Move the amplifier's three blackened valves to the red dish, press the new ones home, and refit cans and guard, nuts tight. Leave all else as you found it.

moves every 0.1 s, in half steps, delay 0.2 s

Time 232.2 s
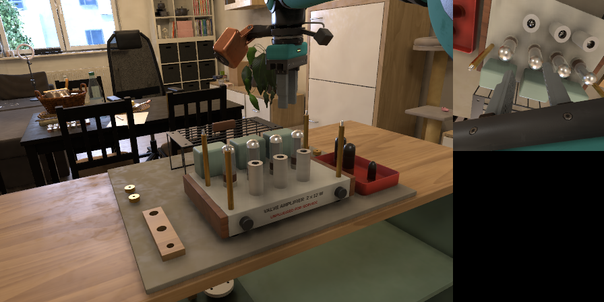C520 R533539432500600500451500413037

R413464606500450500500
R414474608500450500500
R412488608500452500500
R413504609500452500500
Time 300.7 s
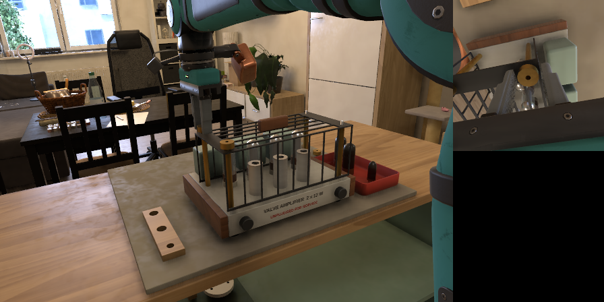C520 R488550417500600500438500578035

R500496497500348500500
R501498497500348500500
R501498498500348500500
R500498498500350502500
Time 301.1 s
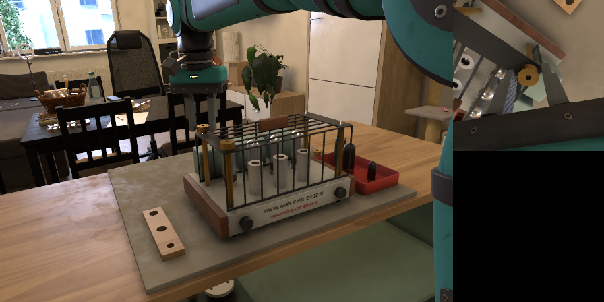C520 R488550417501600500400501506035

R500496498500350502500
R501496498499350502500
R499496497500350500500
R500498497500350500500
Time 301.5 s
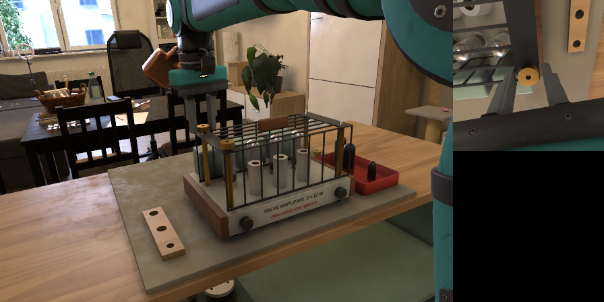C520 R488550417500600500428500430035

R501498497500348500500
R501498497498348501500
R502498498498348500500
R500498496498350500500
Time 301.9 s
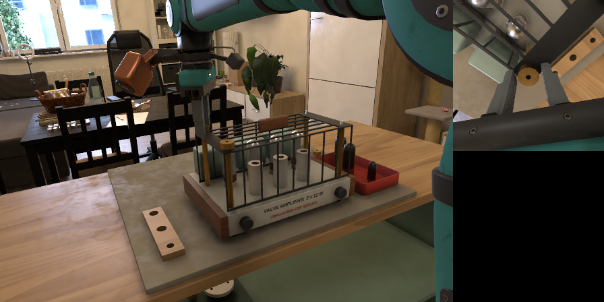C520 R488550417500600500504500400035

R501498496500350500500
R499496497500350500500
R500496497500356500500
R500496497500394500500
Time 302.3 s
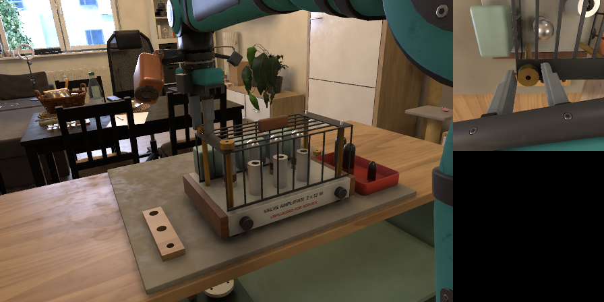C520 R488550417500600500576500435035

hold
hold
R499498498499494498500
hold
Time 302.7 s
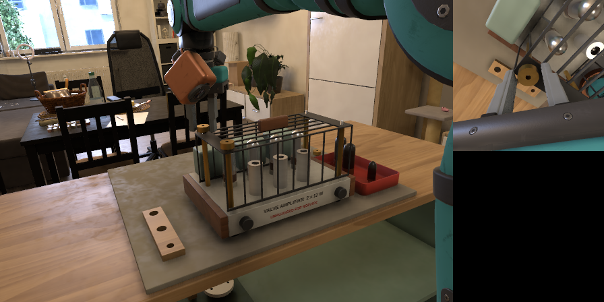C520 R488550417499600500597501476035

hold
hold
R501496496500548500478
R501496496500594500500
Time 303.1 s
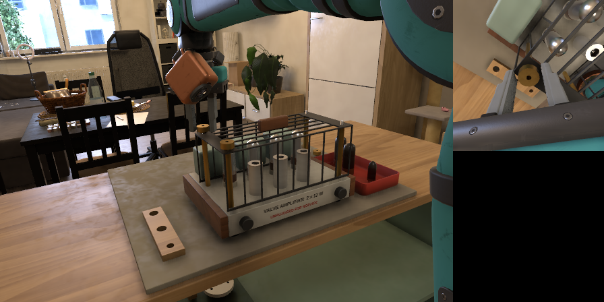C520 R488550417500600500597500477035

R499498496502632499500
R501498497502646499500
R500498497500650500500
R500498497500650500500
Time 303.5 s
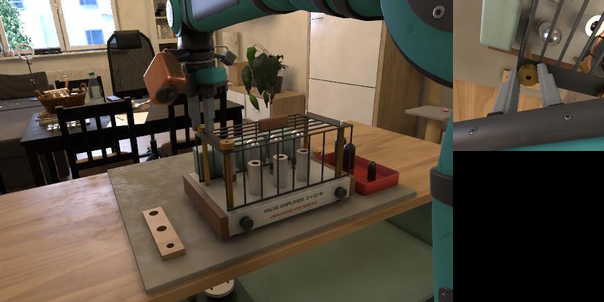C520 R488550417501600500568500427025

R499498497502650501500
R501498498502650501500
R500498496502652500500
R500498496502652500500
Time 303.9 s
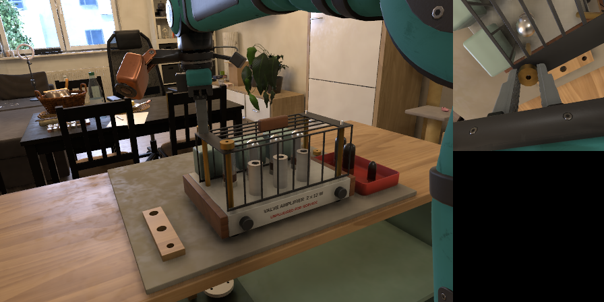C520 R488550417500600499492500400024

R501498498502652499500
R501498497502652499500
R500498497502650499500
R500498497501650498500
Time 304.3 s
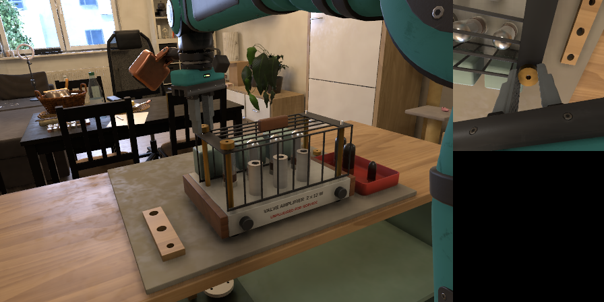C520 R488550417500600499420500440024

R500498496501650498500
R501498496500652500500
R500498496500652500500
R499498496500652498500
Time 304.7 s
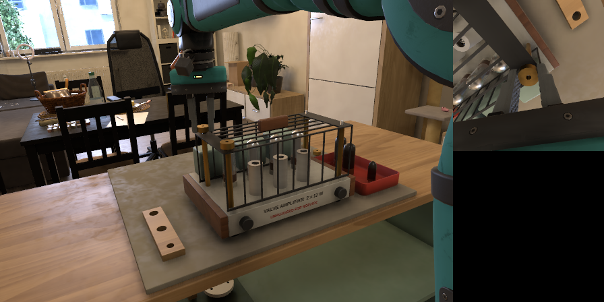C520 R488550417499600500402500518024

R500498496499650498500
R500498497499650498500
R500498497499650499500
R499498497500652500500
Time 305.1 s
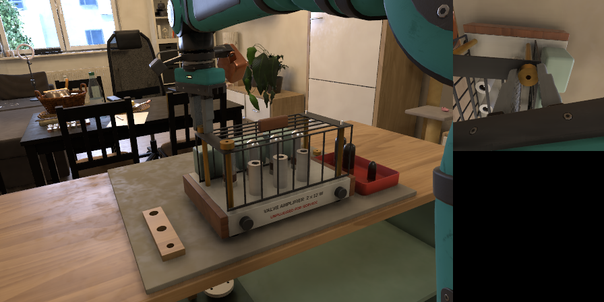C520 R488550417499600500448500585024

R499498497500652500500
R501498496498652500500
R500498496498650500500
R499498498500644500500
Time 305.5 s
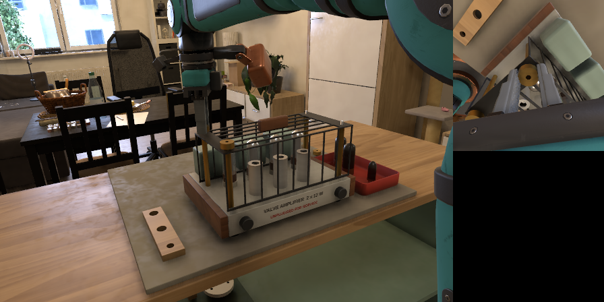C520 R488550417500600501528500596024

R501498497500604500500
R500498497500560500500
hold
hold
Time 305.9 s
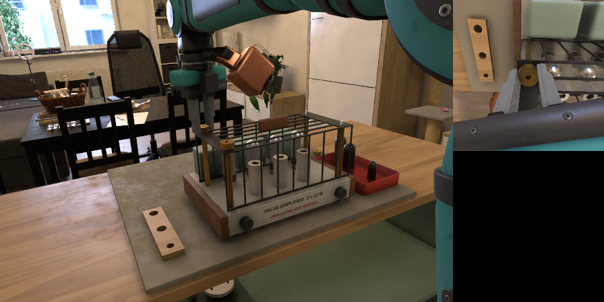C520 R488550417500600501580500560024

hold
hold
R500498497500454500510
R500498497500408500500
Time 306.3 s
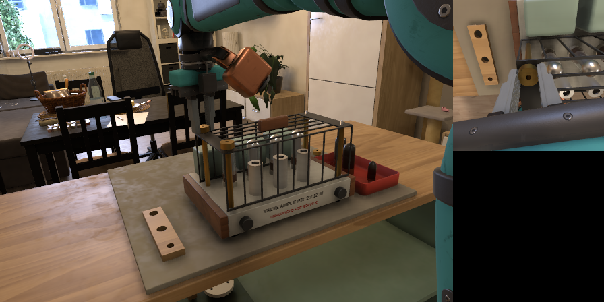C520 R488550417500600501582500557024

R500496497500368500500
R500496497500354500500
R501496497500350500500
R501498497500348500500
